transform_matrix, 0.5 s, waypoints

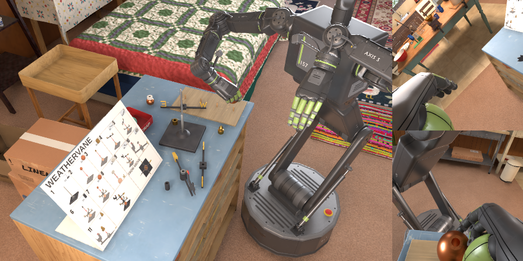R 239 -268 93, -45 -11 -89, -26 97 0, 33, tips 15 11 124, 15 74 125, 6 44 66, -10 40 59, -21 39 53. L 383 179 390, 0 0 -100, -95 -31 0, 96, tips 15 12 123, 21 -106 124, 4 -106 125, -13 -107 122, -28 -104 102. Base. Camera 1077 639 1059, -42 -59 -69, -81 58 -1
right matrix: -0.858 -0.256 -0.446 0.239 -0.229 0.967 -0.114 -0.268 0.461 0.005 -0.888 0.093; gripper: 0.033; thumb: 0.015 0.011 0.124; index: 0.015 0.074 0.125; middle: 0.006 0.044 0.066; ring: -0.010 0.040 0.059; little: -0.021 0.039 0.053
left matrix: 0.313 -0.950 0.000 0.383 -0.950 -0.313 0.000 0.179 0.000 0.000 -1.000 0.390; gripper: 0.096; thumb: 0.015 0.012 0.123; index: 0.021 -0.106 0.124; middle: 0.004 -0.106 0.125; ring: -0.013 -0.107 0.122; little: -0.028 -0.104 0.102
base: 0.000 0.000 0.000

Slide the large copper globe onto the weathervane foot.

right matrix: -0.873 0.156 -0.462 0.296 0.139 0.988 0.070 -0.280 0.467 -0.004 -0.884 0.154; gripper: 0.018; thumb: 0.016 0.032 0.121; index: 0.017 0.053 0.120; middle: 0.006 0.045 0.063; ring: -0.010 0.041 0.057; little: -0.021 0.040 0.051
left matrix: 0.313 -0.950 0.000 0.383 -0.950 -0.313 0.000 0.178 0.000 0.000 -1.000 0.390
